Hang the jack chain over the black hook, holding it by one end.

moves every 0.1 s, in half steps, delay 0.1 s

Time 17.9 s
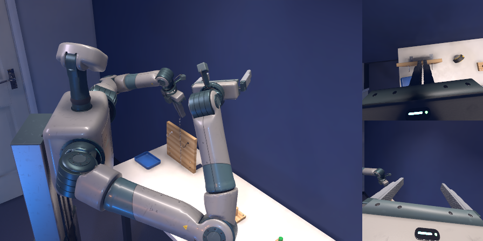C529 R540612532533507594593479469128e525680426 L503726669532591528566500425006e409692685

hold
hold
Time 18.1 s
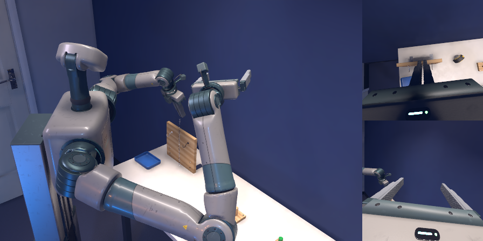C529 R540612532533507594593479469128e525680426 L503726669532591528566500425006e409692685

hold
L498498494
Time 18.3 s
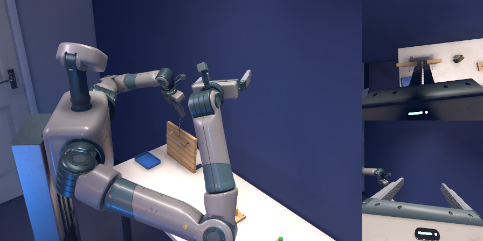C529 R540612532533507594593479469128e525680426 L504726669532591528566500425006e409692685

hold
hold
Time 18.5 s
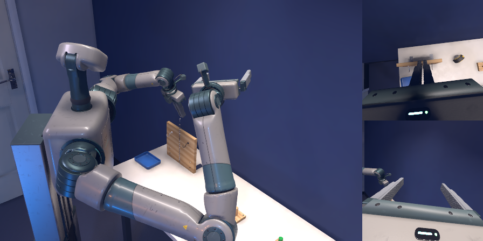C529 R540612532533507594593479469128e525680426 L504726669532591528566500425006e409692685

L497496497
hold
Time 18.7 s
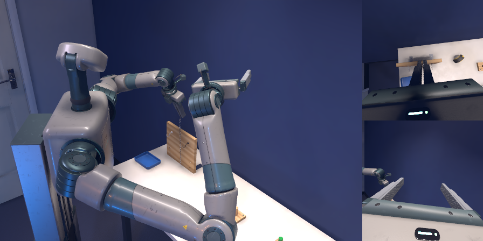C529 R540612532533507594593479469128e525680426 L504726669532591528566500425006e409692685

hold
hold
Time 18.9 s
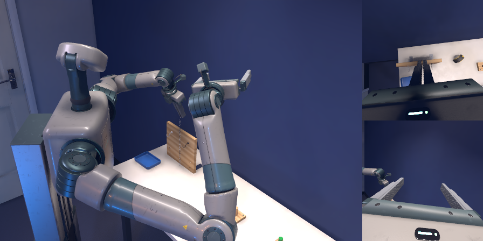C529 R540612532533507594593479469128e525680426 L504726669532591528566500425006e409692685

hold
hold
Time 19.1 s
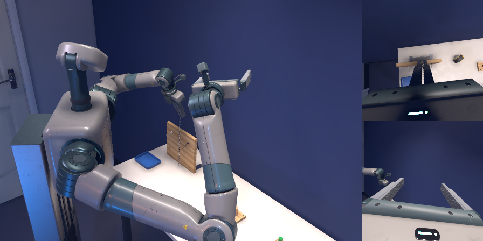C529 R540612532533507594593479469128e525680426 L503726669532591528566500425006e409692685

hold
hold
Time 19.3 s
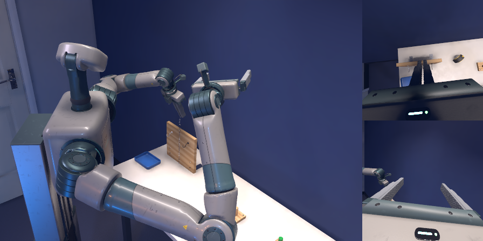C529 R540612532533507594593479469128e525680426 L503726669532591528566500425006e409692685

hold
hold
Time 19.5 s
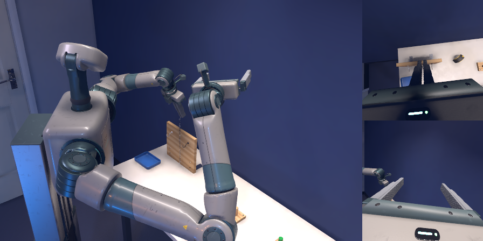C529 R540612532533507594593479469128e525680426 L503726669532591528566500425006e409692685

hold
hold
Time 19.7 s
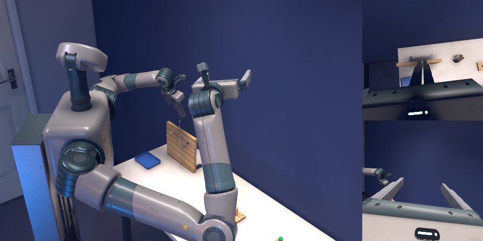C529 R540612532533507594593479469128e525680426 L503726669532591528566500425006e409692685

hold
hold
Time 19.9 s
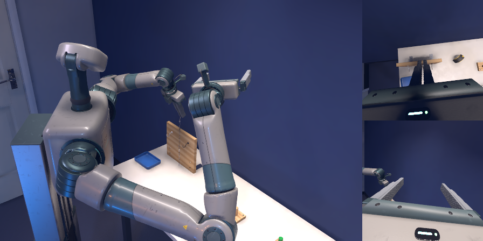C529 R540612532533507594593479469128e525680426 L503726669532591528566500425006e409692685

hold
hold
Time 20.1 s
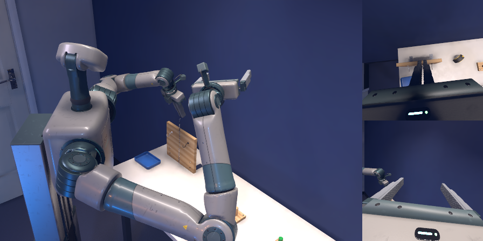C529 R540612532533507594593479469128e525680426 L503726669532591528566500425006e409692685

hold
hold
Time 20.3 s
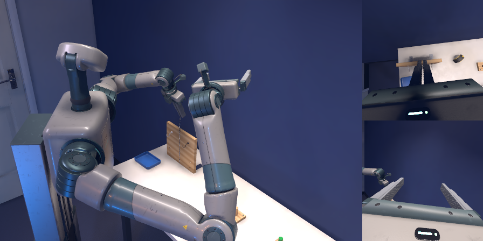C529 R540612532533507594593479469128e525680426 L503726669532591528566500425006e409692685

hold
hold
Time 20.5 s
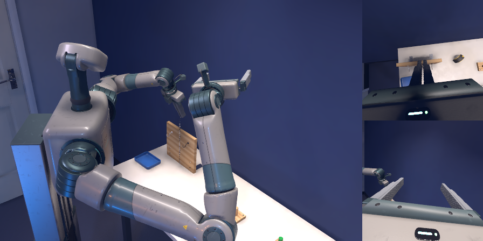C529 R540612532533507594593479469128e525680426 L503726669532591528566500425006e409692685

hold
hold
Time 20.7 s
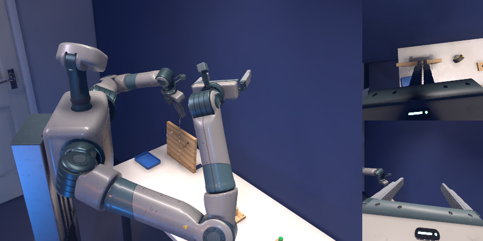C529 R540612532533507594593479469128e525680426 L503726669532591528566500425006e409692685

hold
hold
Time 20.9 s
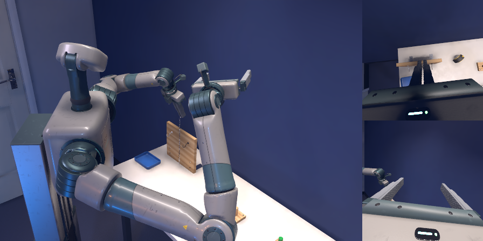C529 R540612532533507594593479469128e525680426 L503726669532591528566500425006e409692685

hold
hold
